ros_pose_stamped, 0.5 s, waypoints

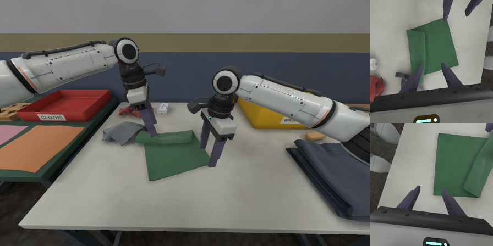R 486 -78 81, -3 10 -99, 97 26 0, 74. L 570 119 137, 4 -16 -99, -98 -18 -1, 64. Base. Head 0 36. Camera 158 0 450, 81 0 -58, 0 -100 0
right_pose: {position: {x: 0.4864, y: -0.0779, z: 0.0812}, orientation: {x: -0.608, y: -0.792, z: -0.031, w: 0.042}}
right_gripper: {position: 0.0736}
left_pose: {position: {x: 0.5696, y: 0.1190, z: 0.1370}, orientation: {x: 0.766, y: -0.637, z: 0.066, w: 0.050}}
left_gripper: {position: 0.0641}
base: {forward: 0.0000, left: 0.0000, turn_left: 0.000}
head: {pan: 0.001, tilt: 0.621}

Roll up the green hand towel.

right_pose: {position: {x: 0.5079, y: -0.0657, z: 0.0682}, orientation: {x: -0.586, y: -0.809, z: -0.027, w: 0.036}}
left_pose: {position: {x: 0.4988, y: 0.1020, z: 0.0860}, orientation: {x: 0.800, y: -0.598, z: 0.041, w: 0.033}}
left_gripper: {position: 0.0678}
base: {forward: -0.0001, left: 0.0000, turn_left: 0.000}
head: {pan: 0.000, tilt: 0.621}
